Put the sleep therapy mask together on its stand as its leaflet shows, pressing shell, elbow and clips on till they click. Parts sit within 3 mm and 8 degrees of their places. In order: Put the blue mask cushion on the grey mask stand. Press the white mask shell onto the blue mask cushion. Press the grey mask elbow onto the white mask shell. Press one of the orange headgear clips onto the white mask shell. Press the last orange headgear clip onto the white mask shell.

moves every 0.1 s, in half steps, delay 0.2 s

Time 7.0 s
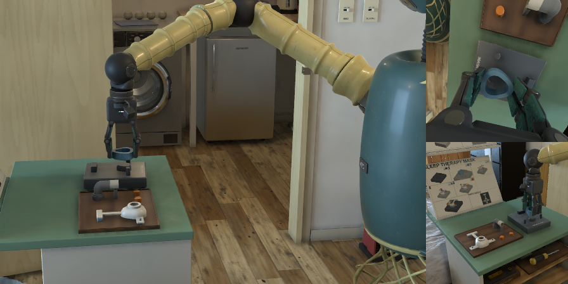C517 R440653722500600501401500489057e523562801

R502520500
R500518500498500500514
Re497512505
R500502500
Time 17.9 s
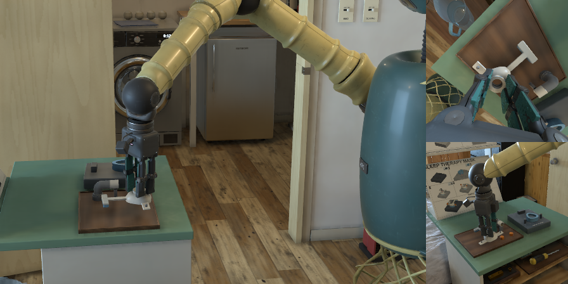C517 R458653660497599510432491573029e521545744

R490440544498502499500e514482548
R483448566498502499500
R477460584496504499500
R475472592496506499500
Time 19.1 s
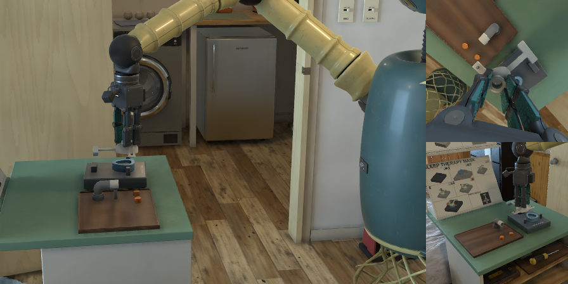C517 R444637710500600501439499579029e529543786

R488498546e507508529
R494498528500502500500
R496500511
hold
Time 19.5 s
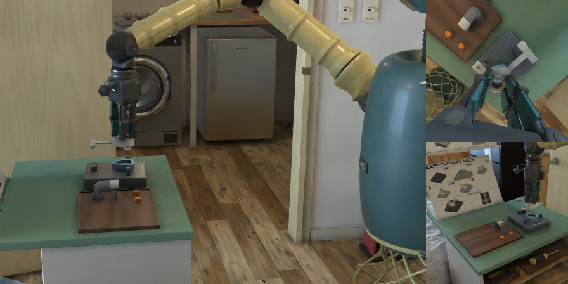C517 R441637721500600500441500580029e531545793

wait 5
R501498498
hold
hold
hold
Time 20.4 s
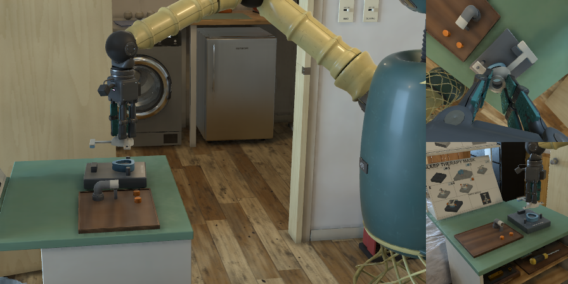C517 R441637721500600500441500581029e531545793

R502510500
R504524499500502500500
R502540500
R502550500
R500544500
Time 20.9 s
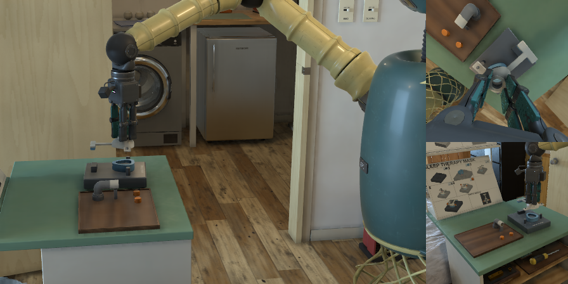C517 R441641721500600500441500581029e530546793

R500532500e490516502
R502524500e491514504
R502524500e492510502
R500522500e493508498
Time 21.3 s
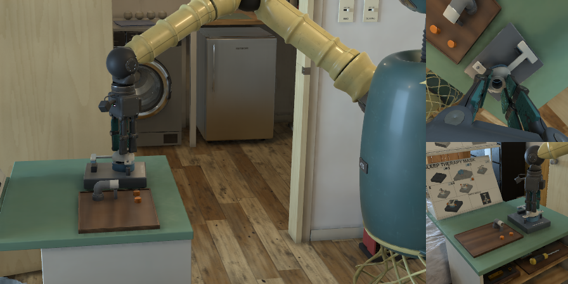C517 R441649721500600500442500581029e527549793

R500528500e493510498
R500528500e493510498
Re493508498
R500522500
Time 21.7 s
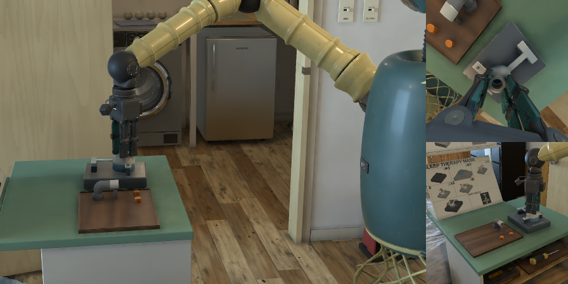C517 R442650721500600500441500581029e527550793

R500516500
R500506500
R500496500
R500488500
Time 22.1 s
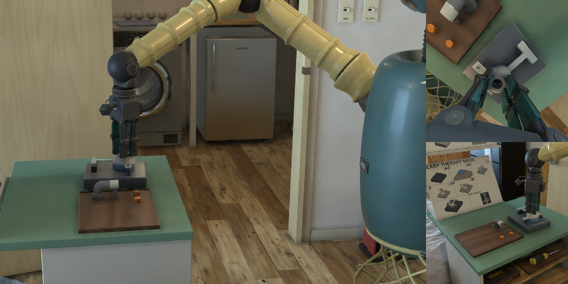C517 R442650721500600500441500581029e527550793

R500484500
hold
hold
hold
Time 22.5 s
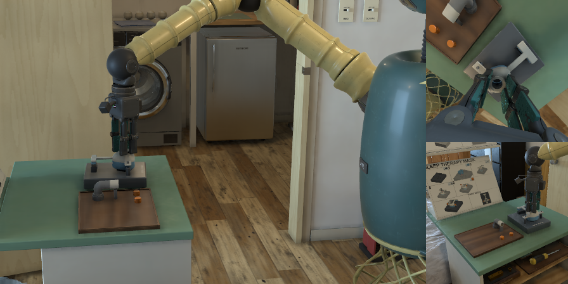C517 R442648721500600500442500581029e528548793

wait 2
R501502498
R501504498
R500506500
R500508500500500500513
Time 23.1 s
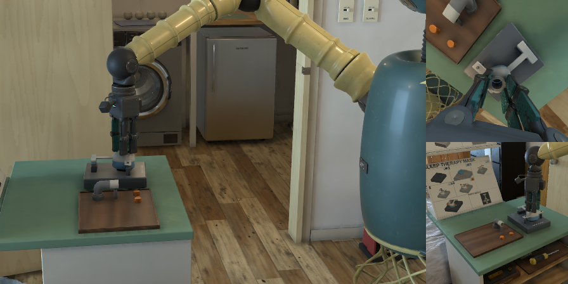C517 R442649721500600500442500581029e528549793

hold
hold
hold
hold
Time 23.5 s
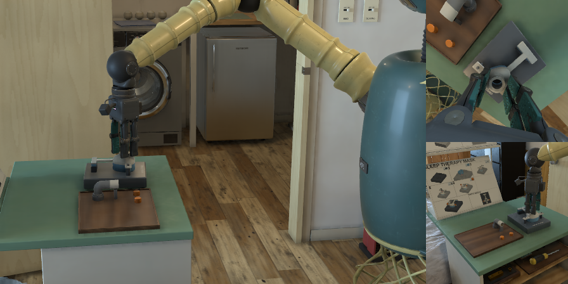C517 R441650721500600500442500581042e528549793

hold
R500488498
R499478496500502500500
R498474482500506500500e500494490
R492478465500510500500e492496473
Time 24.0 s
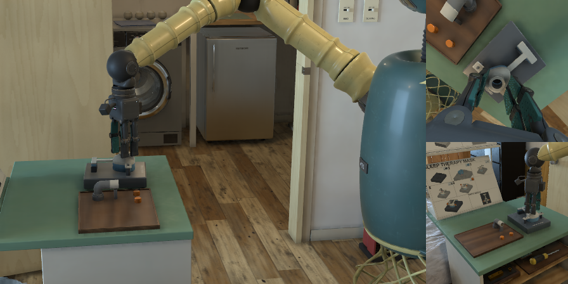C517 R441649721500600500442500581042e528548792

R483488438500518500500e481496445
R478496415500526500500e471496421
R473498397500532500500e468500407
R473498393500532500500e469504403
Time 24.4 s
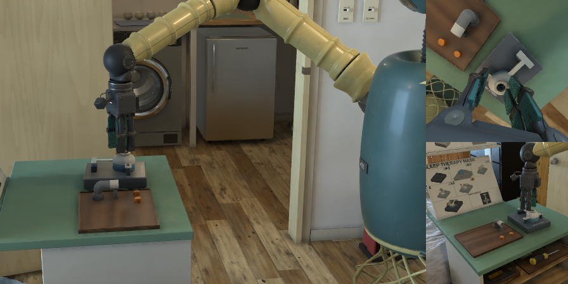C517 R439645712500600500451500587042e525547782

R473502397500532500500e473508404
R473502406500530502500e477510411
R480510425500522502500
R487520447499516502500
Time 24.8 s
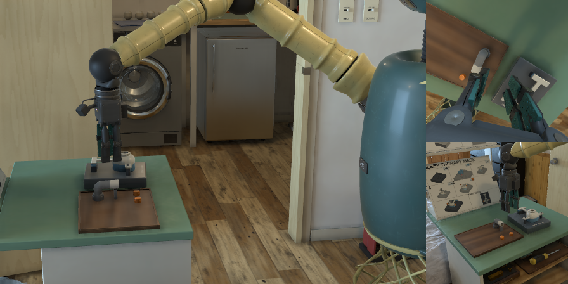C517 R433645690501600501473500596042e518549761

R494526475
R496524491
R499514496500500500500
hold
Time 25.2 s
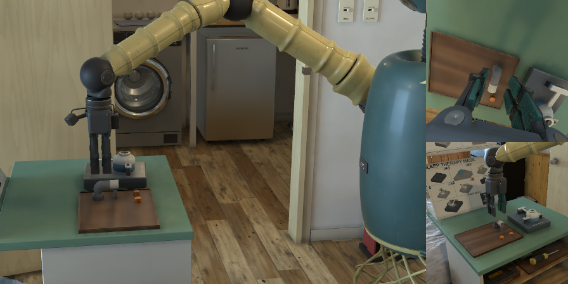C517 R431649680500600500482500598042e516552754

hold
hold
hold
hold
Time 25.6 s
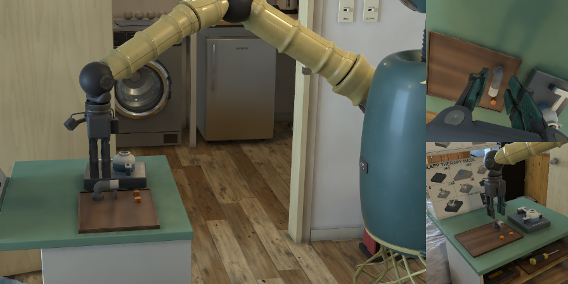C517 R431650680500600501482499598042e516552753

R500506502500500500489
R500514502
R500528502
R500540500
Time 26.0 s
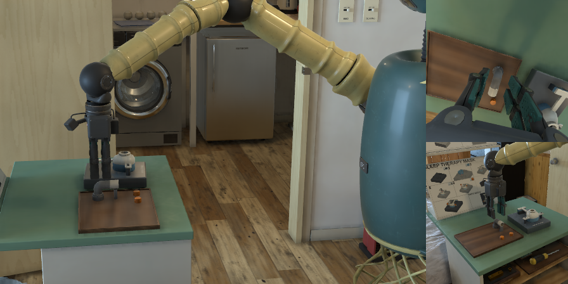C517 R431652680501600501482500598032e516552753

R502542500
R500536502e491518504
R500526502
R500518500
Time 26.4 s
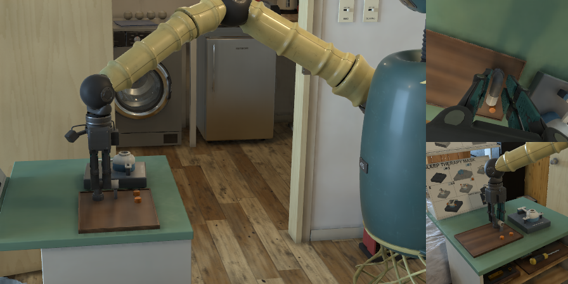C517 R431660680501600501482500598031e514556753

R501508498
hold
R500500502500500500469
hold
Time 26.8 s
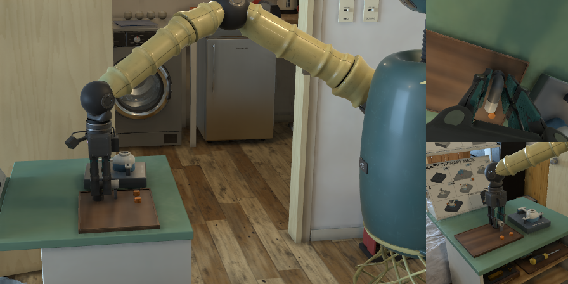C517 R431662680501600501482500598031e513557753

hold
hold
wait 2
R501488498
R502474500
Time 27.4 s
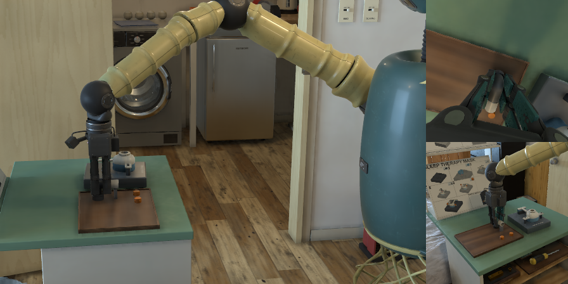C517 R431662680501600501482500598020e513557753

R503450505
R505432513500502500500
R510426533e527464537
R517432554500502500500e531464554
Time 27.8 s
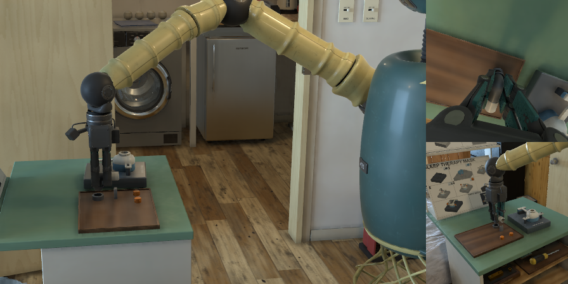C517 R431655681500600500483500598020e515554754

R523448579500504500500e536464572
R531466595500504498500
R533484603500504498500
R533496603500504498500
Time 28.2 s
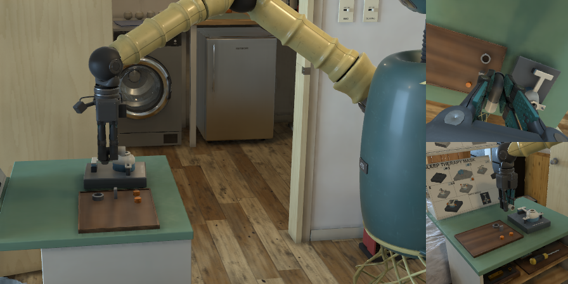C517 R436642697500600500485500599020e523544769

R530500592502506500500e534486572
R526500576
R517500555
R510500533500502498500
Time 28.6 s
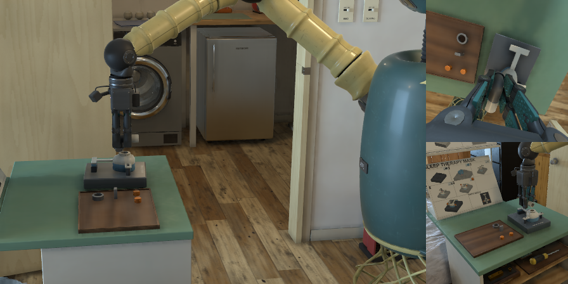C517 R442641717500600500488500599020e531540785

R505500513
hold
hold
hold
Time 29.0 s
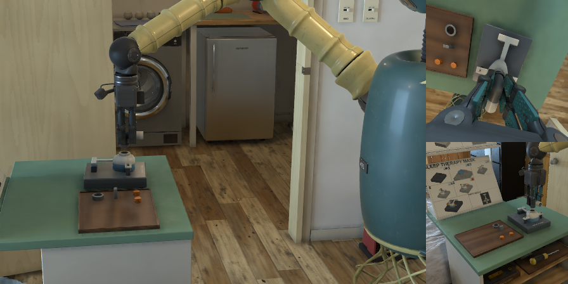C517 R443641721501600500489500599020e533540789

R500508500
R500518500
R500522500
R500522500
